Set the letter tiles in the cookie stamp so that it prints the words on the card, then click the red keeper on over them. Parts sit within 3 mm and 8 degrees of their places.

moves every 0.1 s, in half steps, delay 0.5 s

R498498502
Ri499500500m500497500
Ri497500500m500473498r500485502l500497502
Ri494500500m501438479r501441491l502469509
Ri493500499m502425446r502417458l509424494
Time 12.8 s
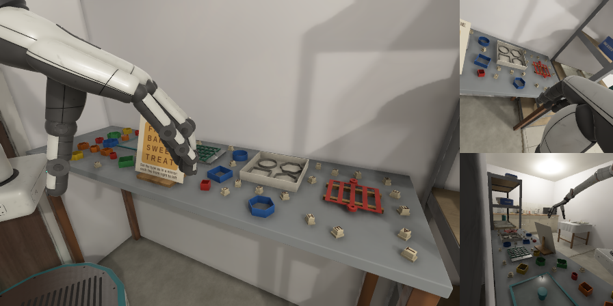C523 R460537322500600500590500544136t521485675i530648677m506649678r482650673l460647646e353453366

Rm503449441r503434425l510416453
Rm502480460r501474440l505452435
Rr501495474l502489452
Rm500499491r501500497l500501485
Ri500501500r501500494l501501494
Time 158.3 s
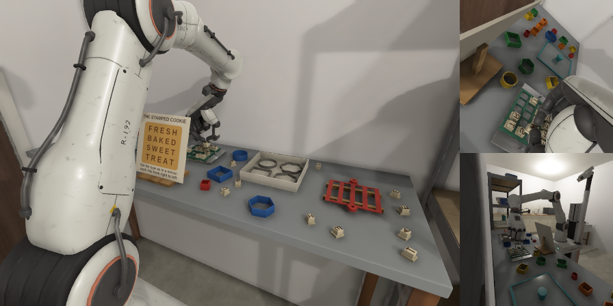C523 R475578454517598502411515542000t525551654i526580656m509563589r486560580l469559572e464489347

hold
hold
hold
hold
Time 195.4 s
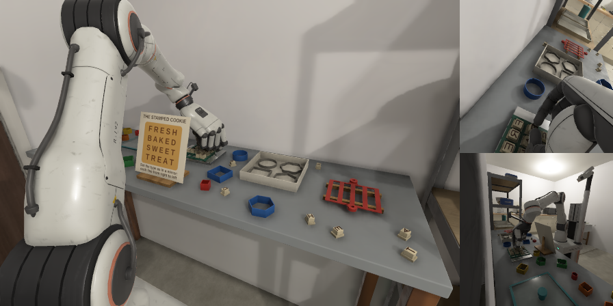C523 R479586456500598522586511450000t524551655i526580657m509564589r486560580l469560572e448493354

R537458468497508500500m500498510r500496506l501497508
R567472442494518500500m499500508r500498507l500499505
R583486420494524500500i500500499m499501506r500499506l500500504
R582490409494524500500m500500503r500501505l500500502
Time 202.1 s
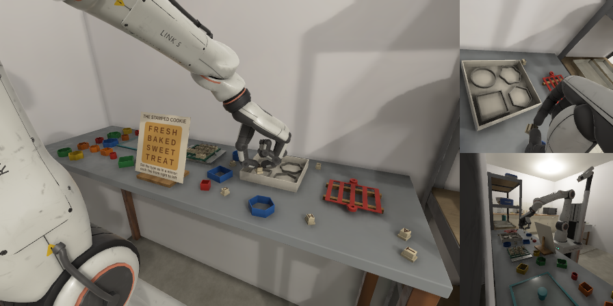C523 R514572392491600501596508528000t525551655i526580657m509564589r486561579l469560572e443475290

R447500566502440507500
R449502564502440507500
R447502563500440506500
R447504563500438506500
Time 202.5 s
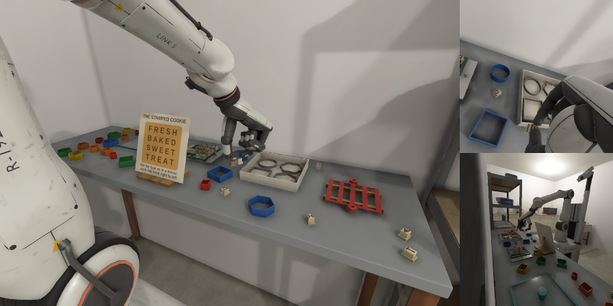C523 R501572406490599496573511568000t525551655i526580657m509564589r486561579l469560572e446474294

R449506561499438507500
R450506560498436506500
R448508558499434504500
R450510557499434504500
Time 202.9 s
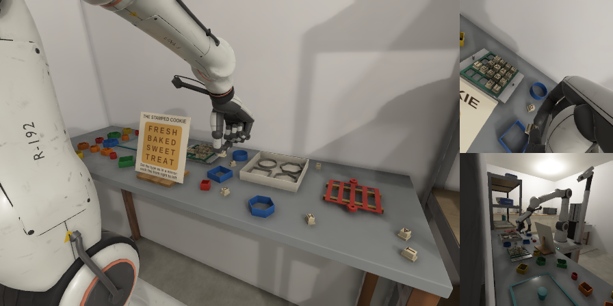C523 R490572420490599489534513593000t525551655i526580657m509564589r486561579l469560572e451474305

R452512554498434506500
R456514549496432505500
R461516543497434503500
R467516533497444503500
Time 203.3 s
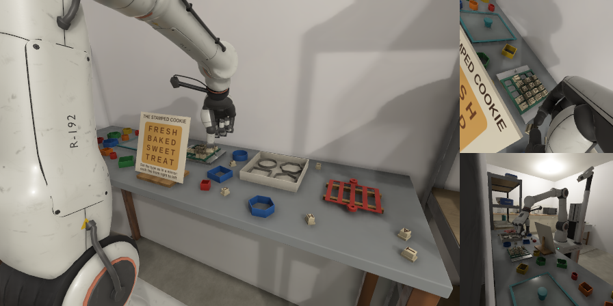C523 R479573433496598483487517598000t525551655i526580657m509564589r486561579l469560572e457477322

R474518525496452502500
R483520517499466502500
R488520511499480502500
R493510505499492502500
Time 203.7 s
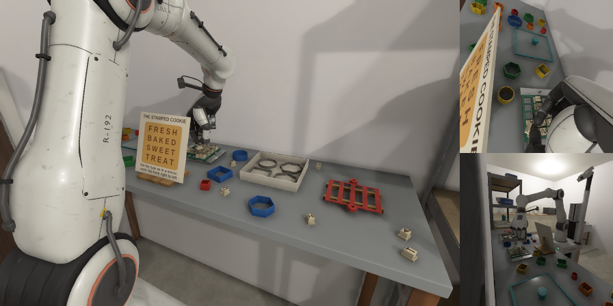C523 R469576444505598480440519578000t525551655i526580657m509564589r486561579l469560572e461485340

hold
hold
hold
hold
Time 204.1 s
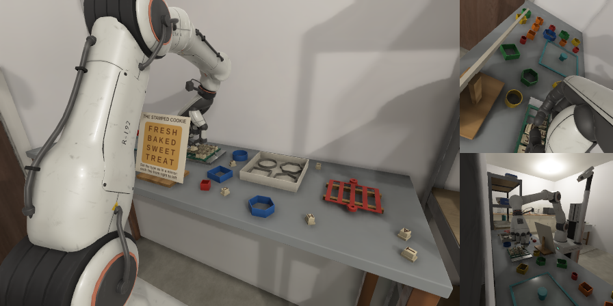C523 R464580449511598481420520556000t525551655i526580657m509564589r486561579l469560572e462490349

hold
R503498497
R503496497
hold
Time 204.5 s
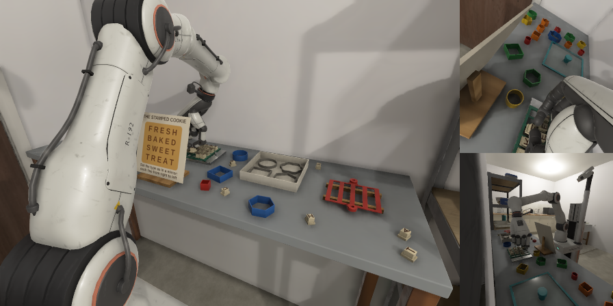C523 R464581450511597480417520553000t525551655i526580657m509564589r486561579l469560572e462492352

hold
hold
R501506498500496500500
R501514498497494500500
R500516500
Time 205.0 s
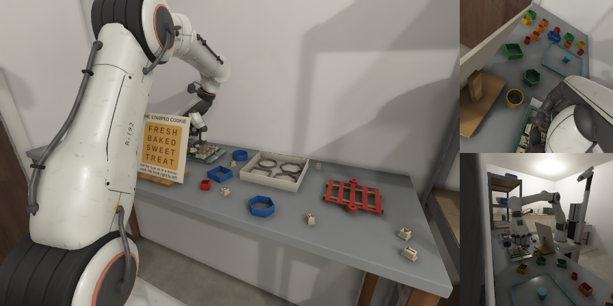C523 R464581450511597481418520553000t525551655i526580657m509564589r486561579l469560572e462492351

R498512499
R500508497
R501506498
R502502501
R499500504
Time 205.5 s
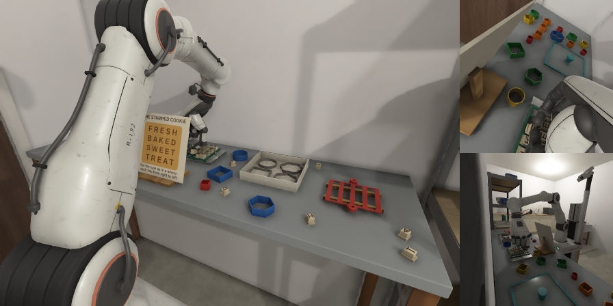C523 R464584450512597479416521550000t525551655i526580657m509564589r486561579l469560572e462493353

hold
R500500497504500501500
R502502494512500505500
R502500491516500509500
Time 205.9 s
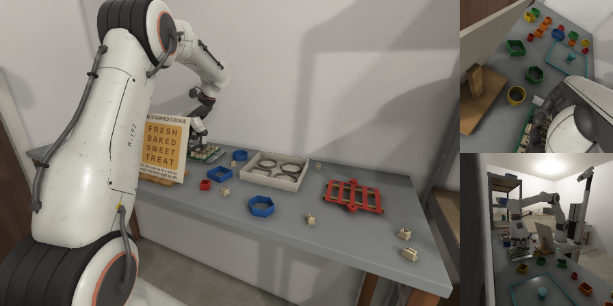C523 R464586451511597479416521551000t525551655i526580657m509564589r486561579l469560572e462494354

R502498491513500506500
hold
hold
R501500498
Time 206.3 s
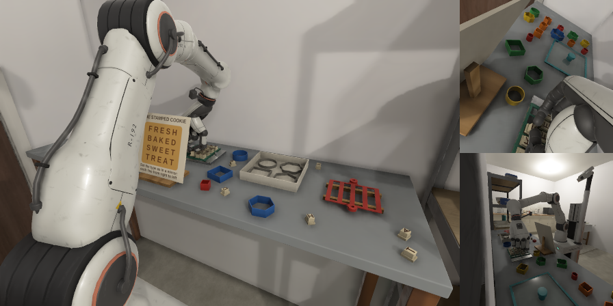C523 R464586451510598483416518551000t524551655i526580657m509564589r486561579l469560572e462493353

hold
hold
Rt500504498i501497499
R501496498500502500500t500501500i500499500
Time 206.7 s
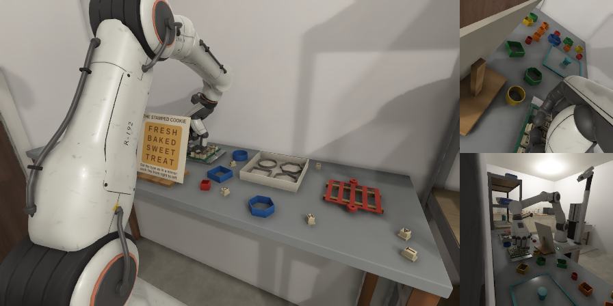C523 R464586451508599489415513552000t524551655i526580657m509564589r486561579l469560572e463491350

Rt500499500i500501500
R500494497500502500500
R501476496
R506458492502502501500t500495500i499506500m500498507r500499502l500499502
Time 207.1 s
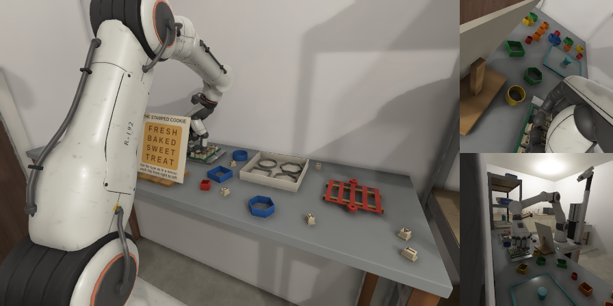C523 R464586451508599489415513552000t524551655i526580657m509564589r486561579l469560572e463491350

R526454478502522501500i499507500m500499508r500497509l501497507
R549464457502544501500t500497500m500500508r500498506l501498505
R565474442502558501500m499500508l501498507
R571484437502562501500m499500503r500498505l500500504
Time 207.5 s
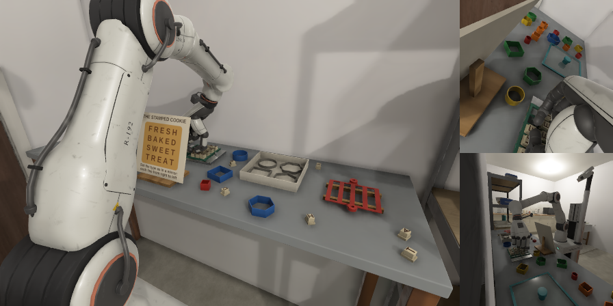C523 R464584451508599488416513553001t524550655i526581657m509564589r486561579l469560572e462490349

R577488434503564500500m500500503r500497505l500500504
R576490431503564500500m500500503r500498504l500500502
R578492429501562498500r500500503
R580494429500560497500m500500503r500501502l501499501
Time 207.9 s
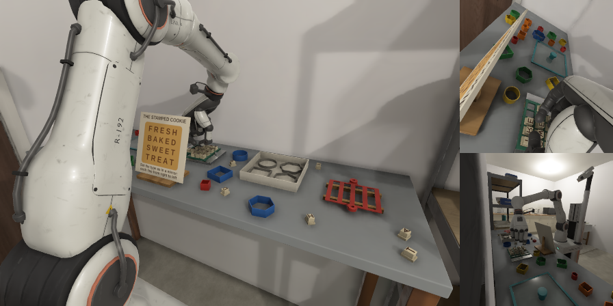C523 R473577443503599488434511574009t524546655i525588657m509563599r486558586l469557579e462483336

R579494431501558496500m500500502r500501502l501499501
R580494429501558496500l501499501
R580496426500558497500m500500501
R579496428498558496500l500500501
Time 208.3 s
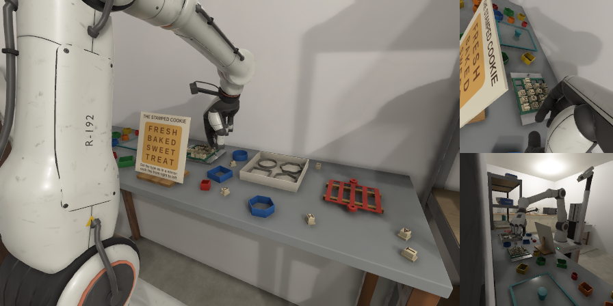C523 R489575429496599490477509597008t524546655i525588657m509562603r486556592l469557583e458476318

R578496432498556496500
R578498432498554496500
R579500431497556495500
R578500432497556495500
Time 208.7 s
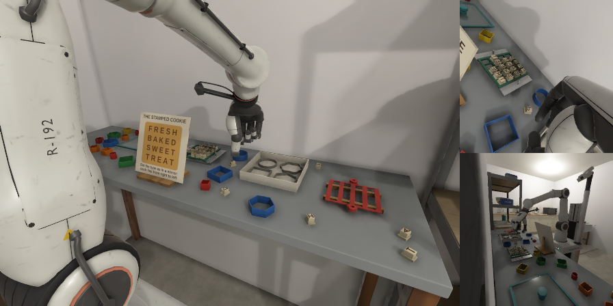C523 R506574414492600494521508597008t524546655i525588657m509562605r486557594l470555584e452474305

R575498435497554495500
R575500432497556495500
R575500432497556495500
R577500434497556495500
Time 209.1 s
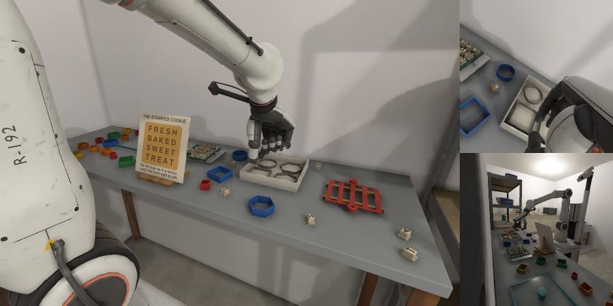C523 R523574399491600498560507580008t524546655i525588657m509562605r486557594l470556585e447474299

R577500434494558495500
R577502434494560495500
R575502435494560495500
R577502437494562495500
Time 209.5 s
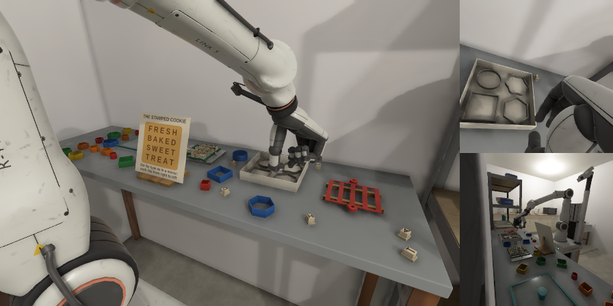C523 R539574385492600502588506548008t524546655i525588657m509562605r486557594l470556585e446474297

R574504437494564495500
R574506437494566495500
R571506440493566496500
R569508443493568496500
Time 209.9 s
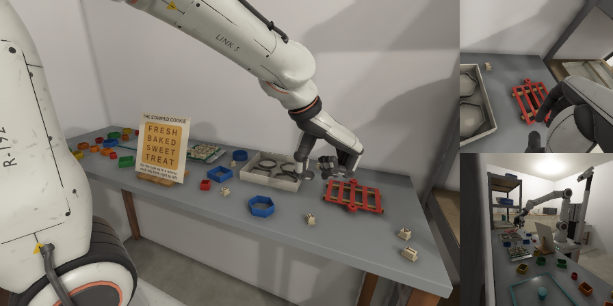C523 R556574370494600504600506505008t524546655i525588657m509562605r486557594l470556585e450474301

R563510446494570498500
R556512453494566498500
R546512461493558499500
R534514471493548499500
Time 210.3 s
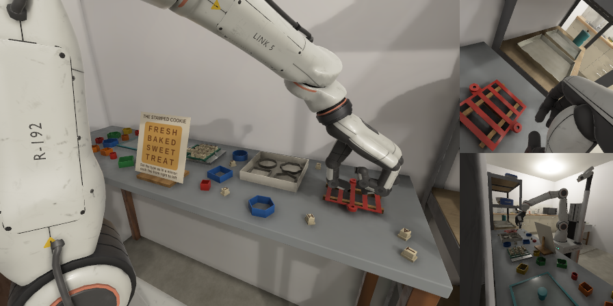C523 R571575357497600504591504458008t524546655i525588657m509562605r486557594l470556585e461475309

R525516479496536499500
R519516484497524500500
R509508492
hold
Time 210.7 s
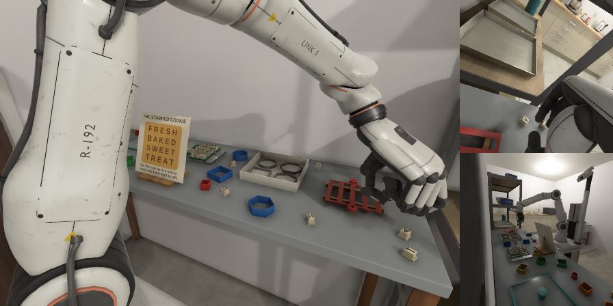C523 R584578346499600502560502420008t524546655i525588657m509562605r486557594l470556585e476480317

R498498499498500499500
R498498499
R499500502
R502512501
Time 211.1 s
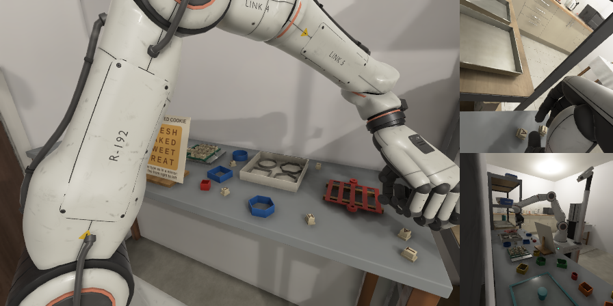C523 R588581342499600500543501410008t524546655i525588657m509562605r486557594l470556585e484484321

R502528501500498500500
R500534500
R500528500t500502500i500497500
R500522500t500502499i500497499m500500499r500501499l501500499
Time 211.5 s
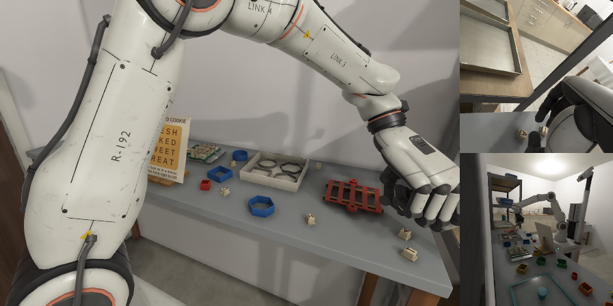C523 R588581342500600500543500410008t524546655i525588657m509562605r486557594l470556585e484484321

R498516499t500502500m500500501r500501500l501500500
R498508499t500504500i501494500m500500501
R498502499i501495500
Rt500503500i501495500
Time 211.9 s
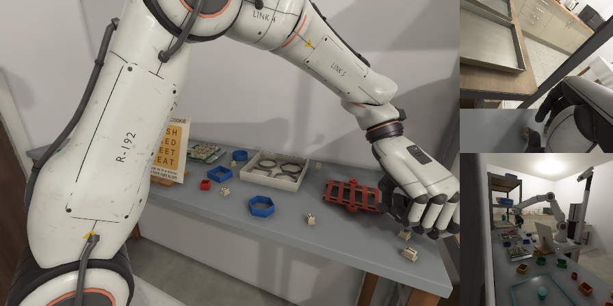C523 R589587343500600500544500410007t524546655i525588657m509562605r486557594l470556585e486486322

Rt500503500i500495500
Rt500503500i500495500
Rt500500499i500499499
Rt501503497i501496496m500500497r500500497l500500498
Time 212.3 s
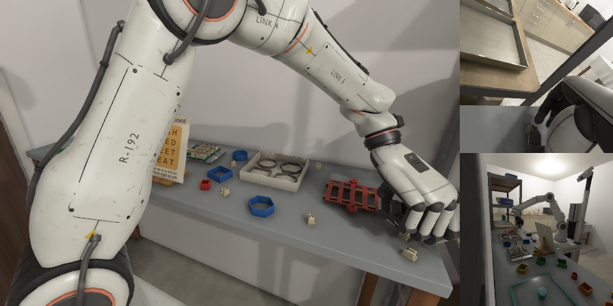C523 R589590343500600500544500410001t524550655i526582657m509562606r486557594l470556585e487486323

Rt501506496i501494495m500499495r500500496l500500496
R497500500t501507497r500500496l501500496
Rt501508496i501493497m500500495r500500496l501501496
Rm500500495r500500496l501501496
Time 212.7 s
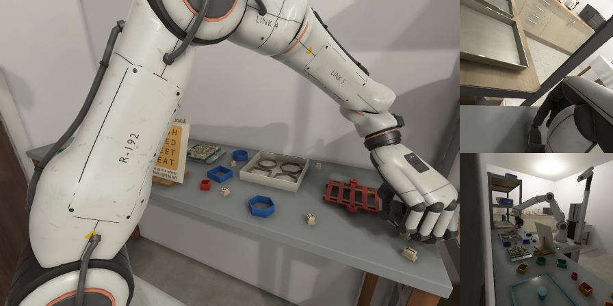C523 R589590343500600500544500410000t524551655i526580658m509562606r486557594l470556585e487486323

R497498500m500500496r500500496
Rm500500496r499501496l500501497
Rt501508497m500500496r499501496l500501497
R498486499m500500496r500501496l500501497
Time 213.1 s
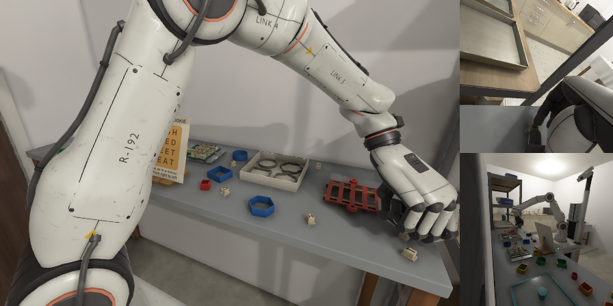C523 R589590343500600500544500410000t524550655i526580656m509561600r486557589l470556580e487486323

R498464499m500501496r500501497l500501497
R487448510500488500500
R463448529503466500500m500502498r499502498
R441456545504448501500
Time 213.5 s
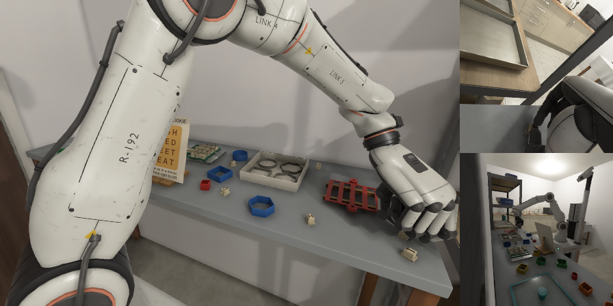C523 R588590343500600500544500410000t525550654i526580657m509561594r486558584l470558576e487486323

R429466553504440501500
R423476561504436501500
R419482565506436502500
R421486566506438502500
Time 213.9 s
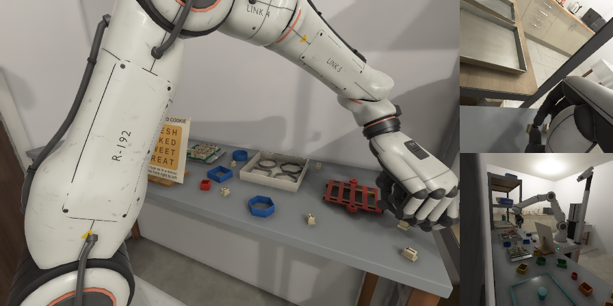C523 R585581346500600500554501416000t525550655i526580657m509563590r486559580l469559573e480482320

R419488568505438504500
R416490568505438504500
R416490568506440505500
R416492568505440507500
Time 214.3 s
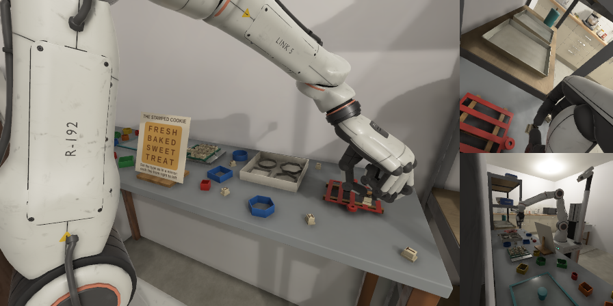C523 R569576359498600502586503450000t525550655i526580657m509564589r486560580l469559573e462476311

R418494570505442507500
R420496571505442507500
R417496571505442507500
R418496570503442505500
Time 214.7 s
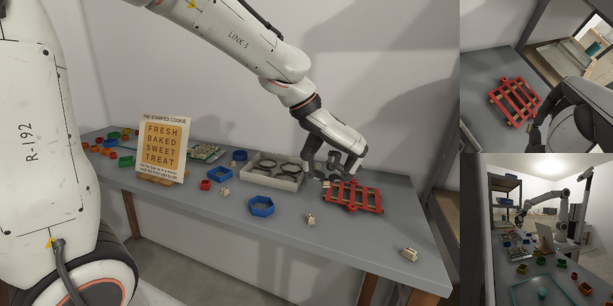C523 R551573374495600502600505493000t525550655i526580657m509564589r486560580l469559573e451474302

R420496571502442507500
R421498569502442507500
R421500569502444507500
R421500569502444507500
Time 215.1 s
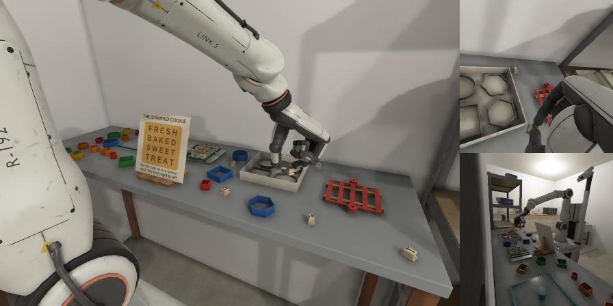C523 R533573389492600500593508537000t525550655i526580657m509564589r486560580l469559573e446474297

R421500569501442508500
R420500571501440508500
R419502568501442508500
R418504570499440507500
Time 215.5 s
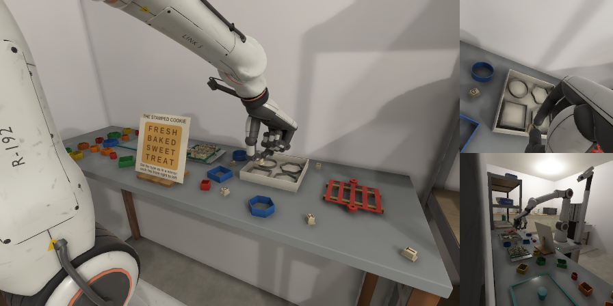C523 R516572404491599495568510572000t525550655i526580657m509564589r486560580l469559573e448474299

R422504568500440506500
R422504568499438507500
R423506563499438507500
R424508562498436506500
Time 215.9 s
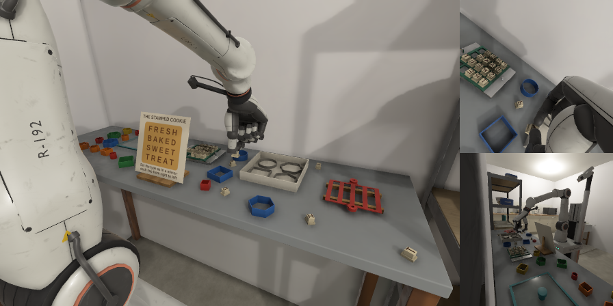C523 R498572419491599489530514594000t525550655i526580657m509564589r486560580l469559573e452474307

R426510560496434505500
R430512559497432503500
R434516554497432503500
R443518546497436503500
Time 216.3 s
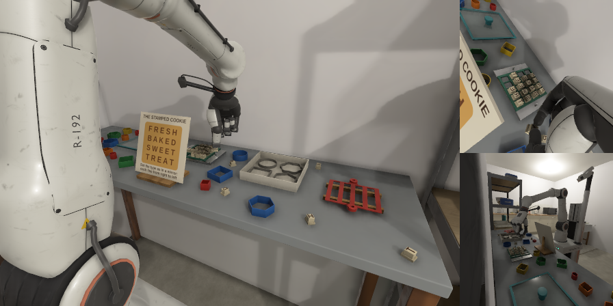C523 R482574433496598483484516597000t525550655i526580657m509564589r486560580l469559573e457477321

R455520535497444503500
R467520524497458503500
R476520516499472502500
R487514510499486502500
